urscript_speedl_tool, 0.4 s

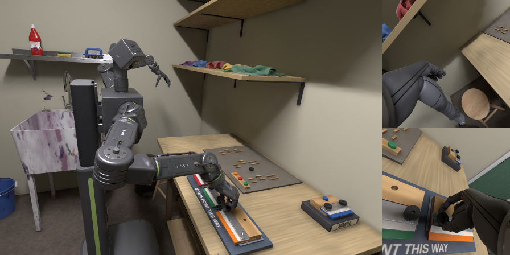R 162 500 617, 0 100 0, 99 0 -12, 3, tips 1 28 104, 24 49 105, 6 37 58, -9 35 51, -18 34 46. L -198 187 1510, 0 100 0, -92 0 -40, 81, tips 13 10 103, 18 -89 104, 3 -90 105, -11 -90 102, -24 -88 86. Base. Camera 559, 2 31 95, 100 -6 0

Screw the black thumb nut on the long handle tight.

speedl(in_tool([0.000, 0.000, 0.000, 0.00, 0.00, 0.00]), a=5) # right
rq_move(255) # right
set_thumb([0.006, 0.003, -0.003]) # right
set_index([-0.006, 0.002, -0.002]) # right
set_middle([0.000, 0.000, 0.000]) # right
set_ring([0.000, 0.000, 0.003]) # right
set_little([0.000, 0.000, 0.003]) # right
speedl(in_tool([0.000, 0.000, 0.000, 0.00, 0.00, 0.00]), a=5) # left
rq_move(0) # left
set_thumb([0.000, 0.000, 0.000]) # left
set_index([0.000, 0.000, 0.000]) # left
set_middle([0.000, 0.000, 0.000]) # left
set_ring([0.000, 0.000, 0.000]) # left
set_little([0.000, 0.000, 0.000]) # left
set_base([0.000, 0.000, 0.000])
